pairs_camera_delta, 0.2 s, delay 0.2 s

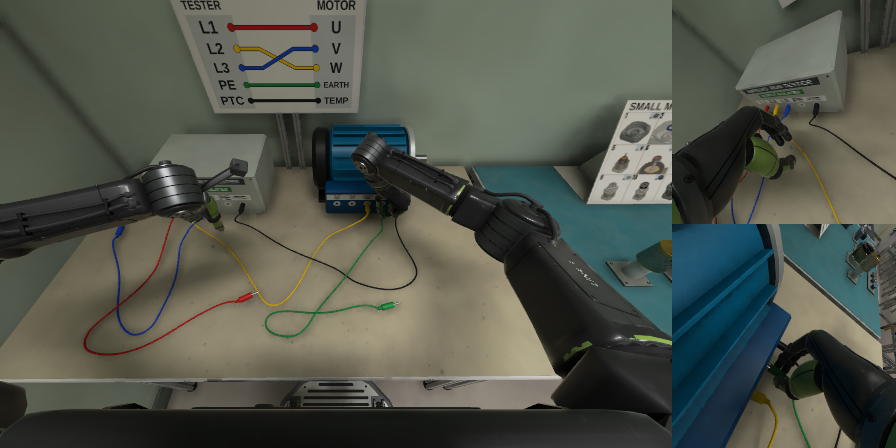R 140 -38 699, -19 56 81, 98 11 15, 8, tips 15 34 124, 23 57 126, 7 57 125, -10 43 56, -22 41 51. L -278 -7 568, 5 58 81, 62 62 -48, 21, tips 15 -28 124, 23 -65 125, 6 -65 126, -10 -41 66, -21 -39 60. Base. Head 0 52. Camera 584, 0 -62 -79

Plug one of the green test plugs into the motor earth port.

R: position x=+0 y=-1 z=+1 rotation rx=+0.4 ry=+0.0 rz=+0.0 grip=-8 thumb thumb_x=+2 thumb_y=+21 thumb_z=-8 index index_x=-2 index_y=-11 index_z=-4 middle middle_x=-1 middle_y=-10 middle_z=-5 ring ring_x=+0 ring_y=+0 ring_z=+0 little little_x=+0 little_y=+0 little_z=+0 | L: position x=+0 y=+0 z=+0 grip=+1 thumb thumb_x=+0 thumb_y=+0 thumb_z=+0 index index_x=+0 index_y=+0 index_z=+0 middle middle_x=+0 middle_y=+0 middle_z=+0 ring ring_x=+0 ring_y=+0 ring_z=+0 little little_x=+0 little_y=+0 little_z=+0 | base forward=+0 left=+0 turn_left=+0.0
